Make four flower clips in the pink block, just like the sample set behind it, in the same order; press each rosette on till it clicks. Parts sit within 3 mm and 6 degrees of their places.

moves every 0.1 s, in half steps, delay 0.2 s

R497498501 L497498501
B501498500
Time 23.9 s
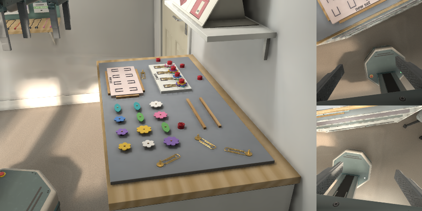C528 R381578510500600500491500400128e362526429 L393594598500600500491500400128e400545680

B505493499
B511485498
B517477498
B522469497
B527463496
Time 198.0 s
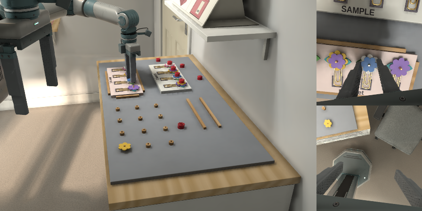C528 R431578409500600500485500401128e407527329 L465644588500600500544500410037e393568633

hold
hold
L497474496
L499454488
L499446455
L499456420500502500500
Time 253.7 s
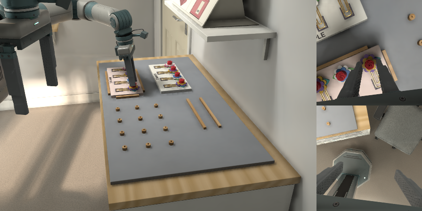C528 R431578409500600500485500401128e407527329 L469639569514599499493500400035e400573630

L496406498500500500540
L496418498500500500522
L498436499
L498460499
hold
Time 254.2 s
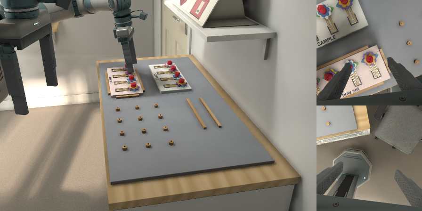C528 R431578409500600500485500401128e407527329 L469621569514599499493500400090e401570630

hold
hold
hold
hold
hold
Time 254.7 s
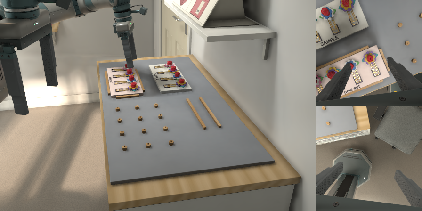C528 R431578409500600500485500401128e407527329 L469618570514599499493500400090e402570630

hold
hold
hold
hold
hold
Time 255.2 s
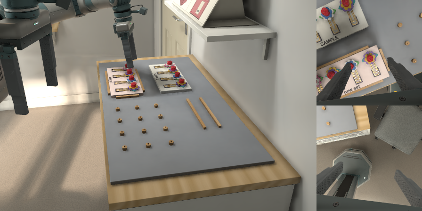C528 R431578409500600500485500401128e407527329 L469618569514599499493500400090e402570630

hold
hold
hold
hold
hold
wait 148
done
